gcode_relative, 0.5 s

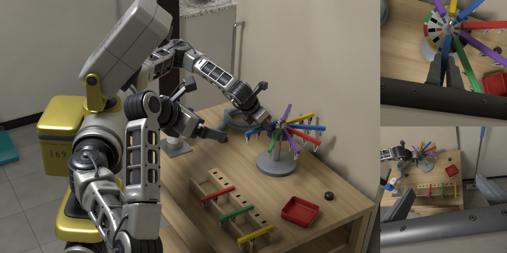R 320 -152 546, 58 60 -55, 70 -72 -5, 110. L 508 374 202, 45 35 -82, 60 -80 0, 11. Base. Camera 368 -1201 1236, -6 83 -55, 100 8 1

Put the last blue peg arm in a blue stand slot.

T2 G91 G1 X-0.1 Y-0.2 Z-12.1 A0.0 B0.0 C0.0 S0.0
